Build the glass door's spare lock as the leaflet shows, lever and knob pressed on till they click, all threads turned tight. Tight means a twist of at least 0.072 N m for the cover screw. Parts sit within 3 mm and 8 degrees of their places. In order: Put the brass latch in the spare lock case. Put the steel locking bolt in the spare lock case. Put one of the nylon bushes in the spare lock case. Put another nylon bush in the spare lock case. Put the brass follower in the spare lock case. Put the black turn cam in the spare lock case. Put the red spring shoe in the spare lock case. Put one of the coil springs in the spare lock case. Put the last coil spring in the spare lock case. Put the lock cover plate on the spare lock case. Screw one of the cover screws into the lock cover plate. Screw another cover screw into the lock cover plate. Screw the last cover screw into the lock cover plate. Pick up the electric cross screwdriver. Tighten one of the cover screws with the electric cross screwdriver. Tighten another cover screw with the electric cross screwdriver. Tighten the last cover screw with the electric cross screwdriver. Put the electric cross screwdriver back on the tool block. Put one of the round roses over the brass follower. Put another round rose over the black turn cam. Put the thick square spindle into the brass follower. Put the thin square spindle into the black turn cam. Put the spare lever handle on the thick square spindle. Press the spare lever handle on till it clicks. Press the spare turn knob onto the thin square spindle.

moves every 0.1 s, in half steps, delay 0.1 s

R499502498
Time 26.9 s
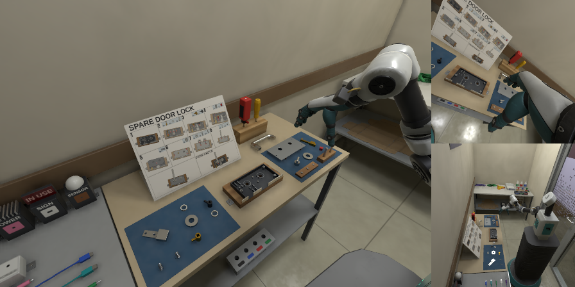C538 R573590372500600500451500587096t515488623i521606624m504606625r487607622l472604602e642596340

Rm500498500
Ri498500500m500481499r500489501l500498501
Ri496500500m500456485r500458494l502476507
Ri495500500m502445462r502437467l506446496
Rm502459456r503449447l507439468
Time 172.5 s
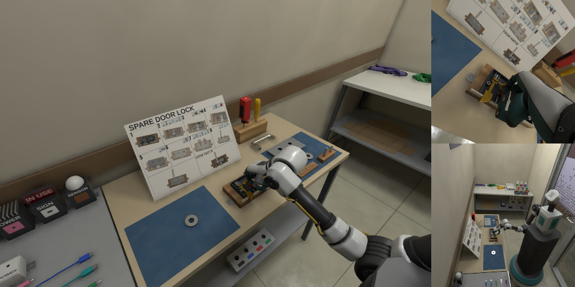C538 R535652374500600500442500582008t518530607i519562608m507545563r489543556l478542551e596636299

R499510498
R499510498
R500508497
R500508497
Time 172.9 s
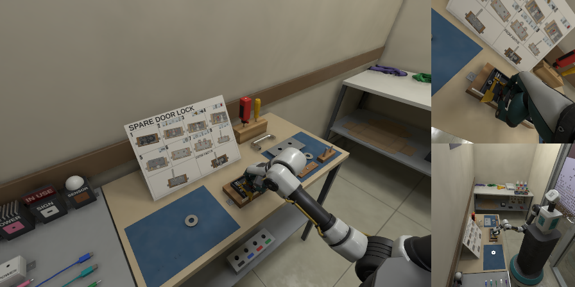C538 R535654374500600500442500582008t518530607i519562608m507545563r489543556l478542551e597636299

hold
R499502498i501492497
hold
hold
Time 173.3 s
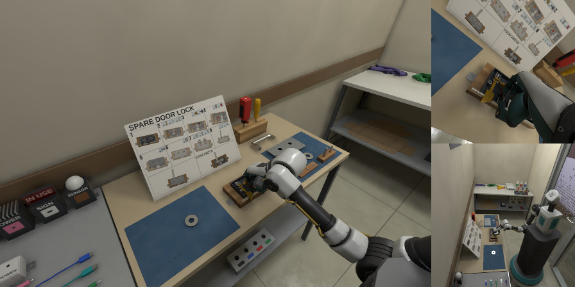C538 R535654374500600501442500582008t517530607i519562608m507545563r489543556l478542551e597636298

R500502497
hold
hold
Rt500504498i501495498
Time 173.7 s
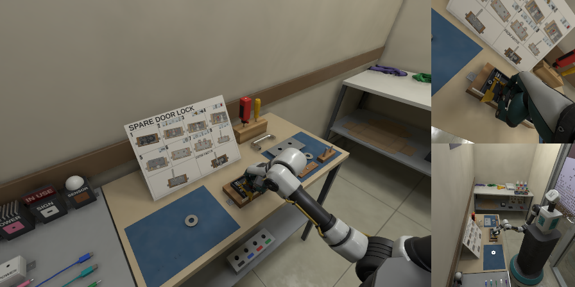C538 R535654374500600500442500582008t517530607i518562608m507545563r489543556l478542551e597636298

Rt500501499i500498499
Rt500499500i500501500
Rt500496500i500504500
Rt500494501i500506500
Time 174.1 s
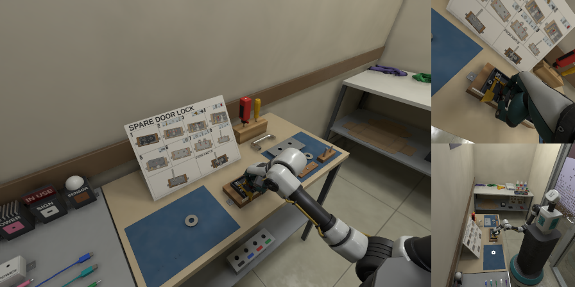C538 R535654374500600500442500582009t517529607i518562608m507545563r489543556l478542551e597636298

Rt500496500
Ri499503500
hold
R499500498
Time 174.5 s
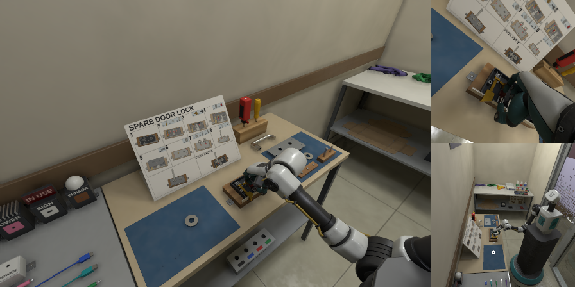C538 R535654374500600500442500582016t517525607i518567608m507545563r489543556l478542551e597636298

R499492498i500501500
R499484498m500500502r500499501l500499501
R499478498t500501500m500499505r500499502l501497503
R499474498m500500506r500498506l500499503
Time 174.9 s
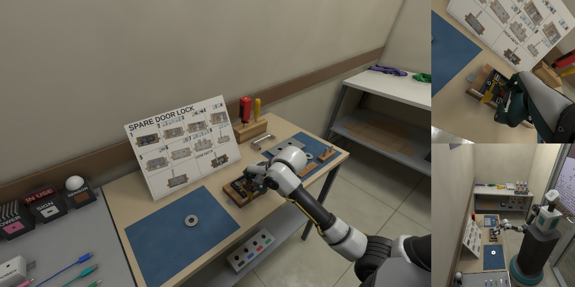C538 R535651374500600500442500582016t517525607i518568608m507544565r490542557l478541552e596635299

R499462498i500499500m500500506r500499504l501498505
R502454499t500501499m500500506r501498504
R500458497r501498503l501500503
R499470498r500499503l501500502
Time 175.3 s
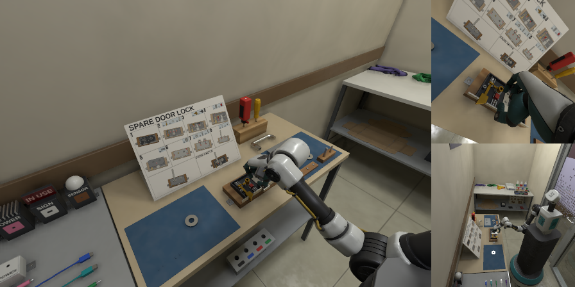C538 R535644374500600500442500582014t517526607i518567608m507544572r490540562l478539557e594634301

R499488498
Rm500500501l500500501
Rr500501501l500500501
Rr500501501
R499500498r500501501
Rr500500501
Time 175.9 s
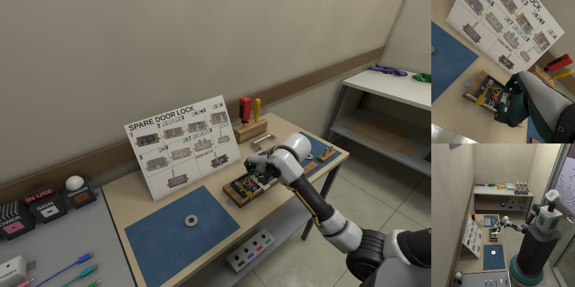C538 R535641374500600500442500582014t517527606i518567608m507544574r490540565l479539559e592634302

Rr500500501
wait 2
Rt500499502i499502502m500500501
Rt500492510i499510511m499501513r500499506l500499502
Rt502478517i500525517m498511534r499503529l501497517
Rt501468515i502532513m497541547r496532552l499512540
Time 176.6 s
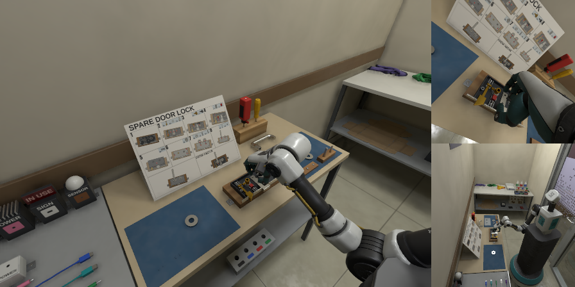C538 R535641374500600500442500582029t518518616i516580620m506545590r490538576l479537564e592633302

Rt500471507i505525504m498555535r497556547l494546545
Rt497483501i504513499m500549516r499556526l492566524
Rt497492499m500526502r501539504l495548504
Rm500511500r501519498l499524493
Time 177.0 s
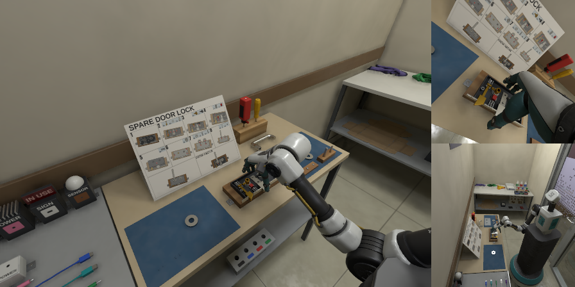C538 R535641374500600500442500582096t517490624i521604625m504600626r487594624l472590608e592633302

Rl500508496
Rt499499500
R509502508498500501500
R534508542
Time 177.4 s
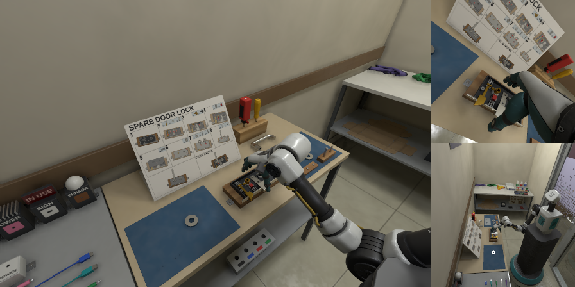C538 R535641374500600500442500582096t515488623i521606624m504606626r488607621l472604602e592633302

R556512576500500503500
R567516592500500503500
R569516591498500504500
R569514591
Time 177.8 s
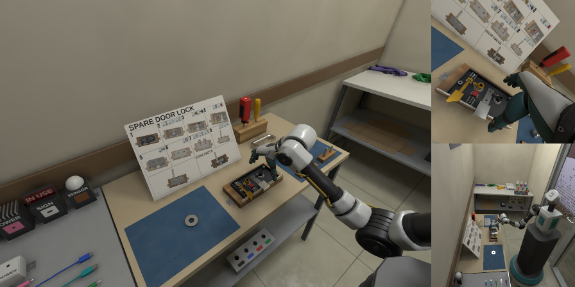C538 R546643390499600499442500582096t515488623i521606624m504606626r488607621l472604602e606633316

R568514589500500503500
R569514591501500504500
R569514591
R569514591500500503500
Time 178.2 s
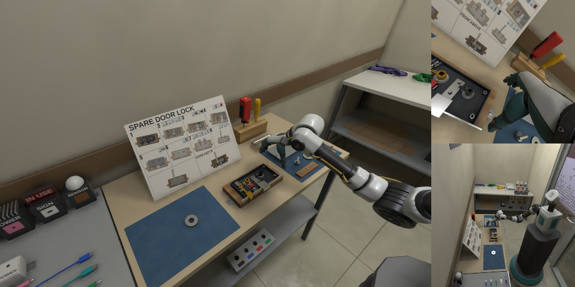C538 R560646409496600498442499581096t515488623i521606624m504606626r488607621l472604602e625625332

R567514592500500503500
R566514590
R564512584501502504500
R552510568
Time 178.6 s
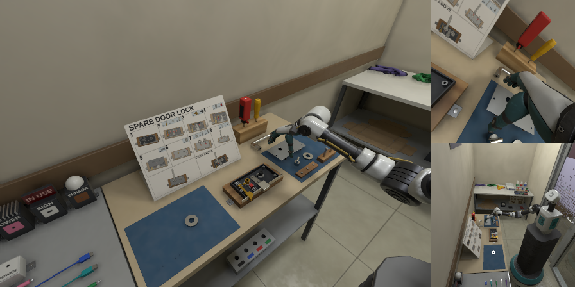C538 R575649430494600497442499582096t515488623i521606624m504606626r488607621l472604602e633613344

R536506546
R521504529
R513502518
R508504507500500500500
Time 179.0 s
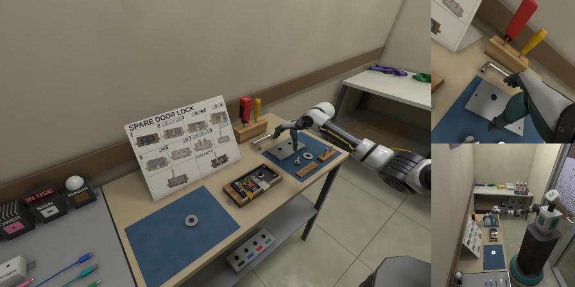C538 R580650438493600497443499582096t515488623i521606624m504606626r488607621l472604602e632610347

R503502500
hold
hold
hold
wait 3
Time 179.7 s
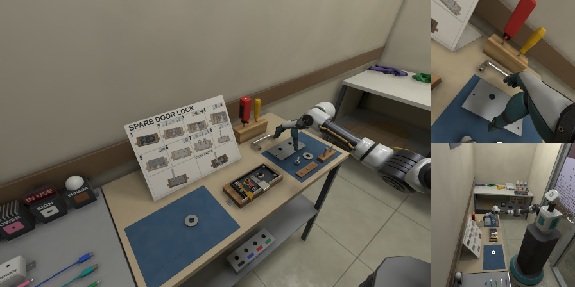C538 R580650438493600497442499582096t515488623i521606624m504606626r488607621l472604602e632609348

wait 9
R499510498
R498522497
R499530496502500499500
R499528496
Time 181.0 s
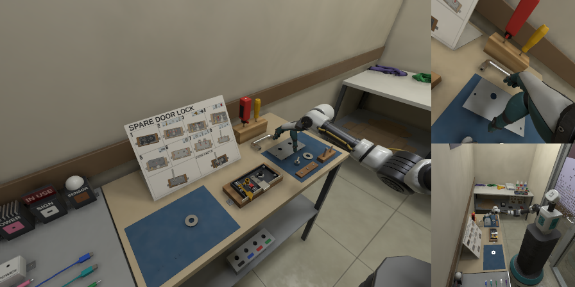C538 R580653438493600497442498582096t515488623i521606624m504606626r488607621l472604602e631610347

R500526497
R499522498
R499518498
R500516497
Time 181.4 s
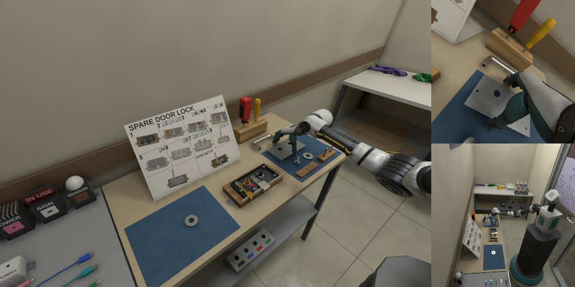C538 R580658438493600497442498582096t515488623i521606624m504606626r488607621l472604602e629612346

R500512497
R500510497
hold
hold
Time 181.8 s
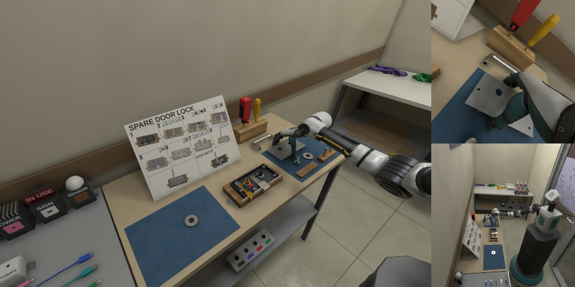C538 R580660438493600497442498582096t515488623i521606624m504606626r488607621l472604602e629612346

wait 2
Rt500509502i500491502m500495500r500494500l500497502
hold
Rt500508501i500492501r500495500
Rt500503500i500496500m500496500r500495500l500498501
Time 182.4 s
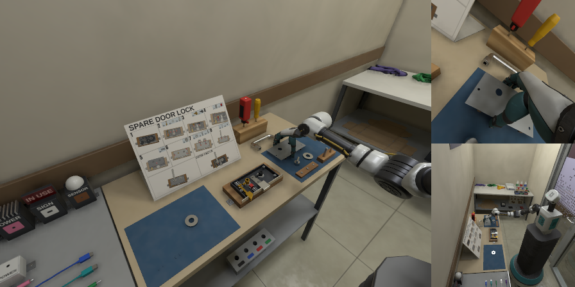C538 R580660438493600497442498582090t515495625i521598626m504602626r488601621l472602604e629612346

Rt500499500i500501500m500496500r500494500l500497502
Ri500502500m500496500
Rt500511502i500495501m500499500r500499500l500495502
Rt500523501i500488501m500496500r500497501
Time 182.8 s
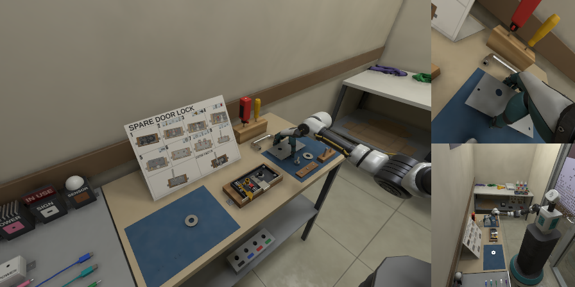C538 R580660438493600498442498582090t515494624i521599625m504598625r488597621l472597606e629612346

Rt501534500i499482501m500494500r500495501
Rt501531500m500492501
Rt501529499i499480501m500492500l500502499
Rt500529499
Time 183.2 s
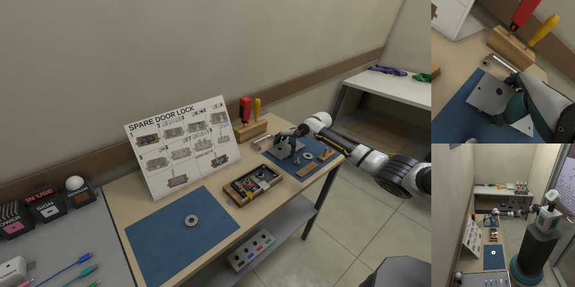C538 R580660438493600498442498582083t516499625i520598625m504597625r488598622l473591608e629612346

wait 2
R500494497
R499486498
R500474500
R499460498
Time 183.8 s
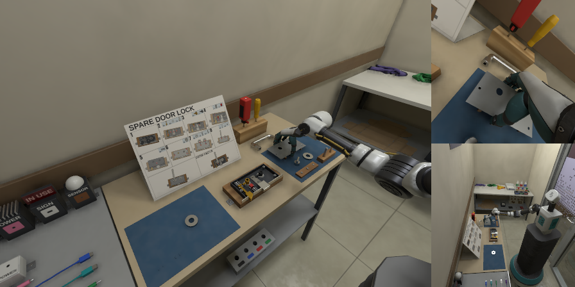C538 R580659438493600497442499582083t515499625i520597625m504596625r488598622l473590609e629612346

R493434490
R482420479
R461438454
R441474429499498498500
